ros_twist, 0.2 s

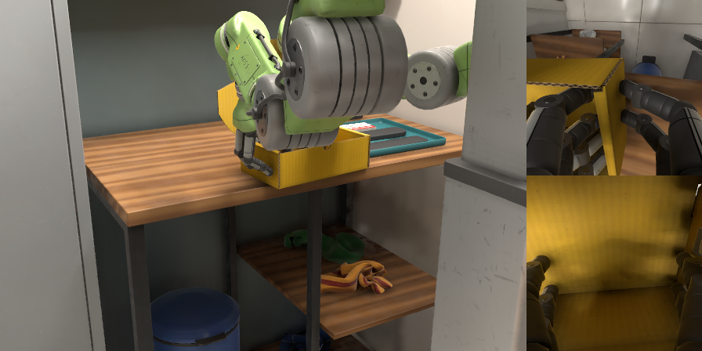R 554 -24 821, 6 8 -100, -9 99 7, 126, tips 19 -75 146, 18 74 147, -18 74 146, -18 -74 147. L 482 54 837, 11 -25 -96, -1 97 -25, 5, tips 19 11 143, 18 -10 143, -18 -8 142, -18 13 144. Base. Camera -495 560 1183, 85 -43 -32, -45 -89 -1

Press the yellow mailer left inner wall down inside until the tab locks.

right_twist: {linear: {x: 0.001, y: 0.001, z: -0.024}, angular: {x: 0.01, y: -0.04, z: 0.01}}
right_gripper: {position: 0.126}
right_thumb: {thumb_x: 0.000, thumb_y: 0.000, thumb_z: 0.000}
right_index: {index_x: 0.000, index_y: 0.000, index_z: 0.000}
right_middle: {middle_x: 0.000, middle_y: 0.000, middle_z: 0.000}
right_ring: {ring_x: 0.000, ring_y: 0.000, ring_z: 0.000}
left_twist: {linear: {x: 0.000, y: 0.000, z: 0.000}, angular: {x: 0.00, y: 0.00, z: 0.00}}
left_gripper: {position: 0.000}
left_thumb: {thumb_x: 0.001, thumb_y: 0.043, thumb_z: 0.021}
left_index: {index_x: 0.000, index_y: -0.055, index_z: 0.029}
left_middle: {middle_x: 0.000, middle_y: -0.049, middle_z: 0.028}
left_ring: {ring_x: 0.000, ring_y: 0.079, ring_z: 0.048}
cmd_vel: {linear: {x: 0.000, y: 0.000}, angular: {z: 0.00}}
